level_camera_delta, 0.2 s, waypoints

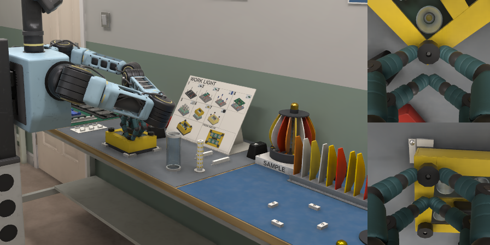R -180 530 1764, 0 100 0, -68 0 73, 19, tips 19 -18 131, 19 17 131, -19 7 127, -19 -6 127. L -205 530 1937, 0 100 0, -100 0 1, 19, tips 19 17 131, 19 -18 131, -19 -6 127, -19 6 127. Base. Camera 604, 1 26 97, 100 -2 0

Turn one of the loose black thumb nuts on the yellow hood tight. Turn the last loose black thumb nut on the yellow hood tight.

R500500502501496500504t500497500i500503500m500503500r500497500 L500500501500496500504t500503500i500497500m500497500r500503500 B500500500
